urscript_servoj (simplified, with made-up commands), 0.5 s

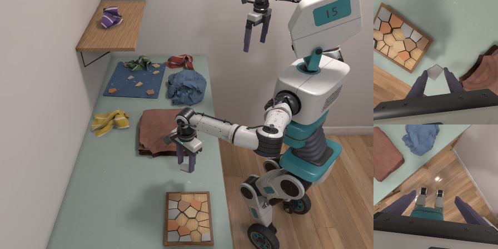R joints 153 8 -116 74 -28 99 -124, 370 -29 374, 0 0 -100, 0 -100 0, 128. L joints 53 121 -59 106 107 -83 79, 230 590 102, 0 0 -100, 100 -1 0, 54. Torso joints 270. Base. Camera -343 1168 1060, 52 -53 -67, -71 -70 0
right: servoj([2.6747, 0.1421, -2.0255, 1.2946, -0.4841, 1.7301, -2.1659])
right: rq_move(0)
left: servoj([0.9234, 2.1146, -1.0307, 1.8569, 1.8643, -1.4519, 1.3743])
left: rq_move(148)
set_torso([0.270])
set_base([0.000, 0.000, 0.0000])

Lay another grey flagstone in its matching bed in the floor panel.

left: servoj([0.9823, 2.2077, -1.2667, 1.7426, 1.8782, -1.3398, 1.1446])
left: rq_move(168)
set_base([0.000, 0.000, 0.0003])
